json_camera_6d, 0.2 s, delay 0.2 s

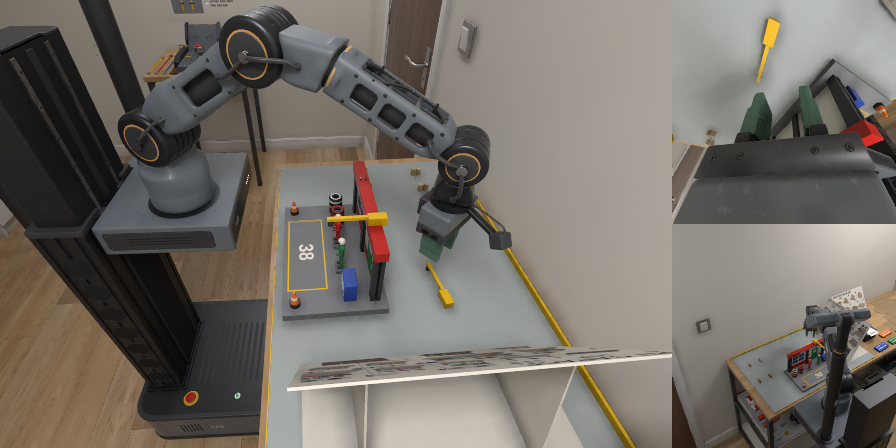R 187 39 641, -2 74 67, -70 47 -54, 36. Base. Camera 609, 1 -74 -67
{"arm": {"position": [0.187, 0.039, 0.641], "rotation": [0.713, 0.481, -0.510, -0.701, 0.469, -0.537], "gripper": 0.036}, "base": [0.000, 0.000, 0.000]}

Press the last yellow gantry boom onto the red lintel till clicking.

{"arm": {"position": [0.215, 0.113, 0.682], "rotation": [0.274, 0.647, -0.712, -0.962, 0.176, -0.211], "gripper": 0.036}, "base": [0.000, 0.000, 0.000]}
